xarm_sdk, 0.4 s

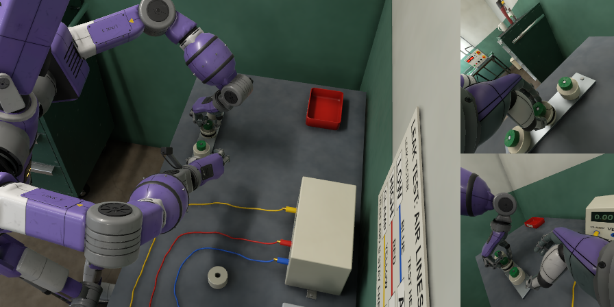R 468 124 935, -24 73 -64, 95 32 0, 57, tips 15 11 124, 24 83 126, 6 83 125, -10 40 67. L 457 321 858, 0 -1 -100, 92 -38 0, 35, tips 15 -22 124, 23 -72 126, 6 -72 126, -10 -40 65. Base. Camera 590 -684 1937, -4 64 -77, 100 7 0
right.set_servo_cartesian([467.5, 124.3, 935.0, -179.9, -50.2, 108.3])
right.set_gripper_position(509)
right.move_thumb(14.9, 10.6, 124.5)
right.move_index(23.8, 82.9, 125.6)
right.move_middle(6.0, 83.2, 125.2)
right.move_ring(-10.0, 40.3, 66.5)
left.set_servo_cartesian([456.8, 321.4, 857.8, 179.8, 0.8, 67.6])
left.set_gripper_position(309)
left.move_thumb(15.2, -22.1, 124.3)
left.move_index(23.4, -72.0, 125.7)
left.move_middle(6.5, -72.1, 125.7)
left.move_ring(-9.8, -40.2, 65.5)
base.move(0.0, 0.0, 0.0)

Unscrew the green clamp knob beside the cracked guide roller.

right.set_servo_cartesian([467.5, 124.2, 934.9, -179.9, -50.3, 108.3])
right.set_gripper_position(512)
right.move_thumb(15.0, 10.3, 124.5)
right.move_index(23.7, 83.1, 125.6)
right.move_middle(6.0, 83.6, 125.3)
right.move_ring(-10.0, 40.3, 66.6)
left.set_servo_cartesian([456.9, 323.2, 858.2, 179.7, 0.0, 15.9])
left.set_gripper_position(308)
left.move_thumb(15.2, -21.5, 124.3)
left.move_index(23.4, -71.8, 125.7)
left.move_middle(6.5, -71.9, 125.7)
left.move_ring(-9.8, -40.1, 65.6)
base.move(-0.1, 0.0, 0.0)
